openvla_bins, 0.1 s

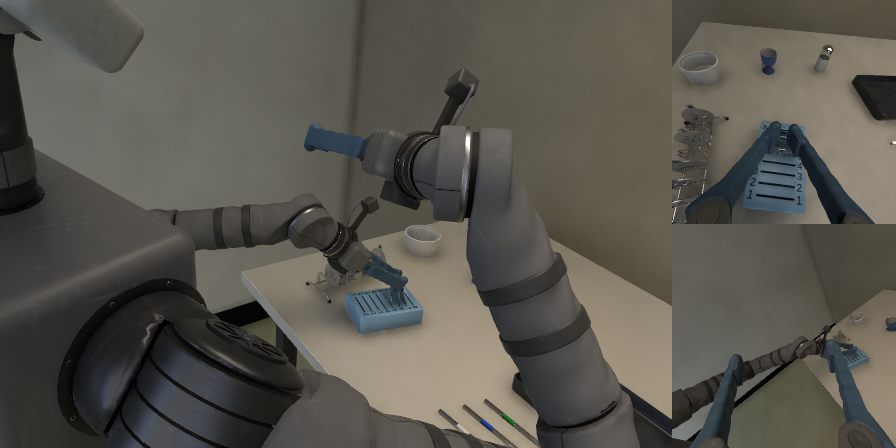R 35 -87 753, -33 -18 93, 89 26 37, 124. L 121 111 1201, 70 47 54, 33 46 -83, 10. Camera 732, 7 -88 -46

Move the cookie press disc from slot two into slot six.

128 128 128 128 128 128 255 128 130 128 128 128 128 0
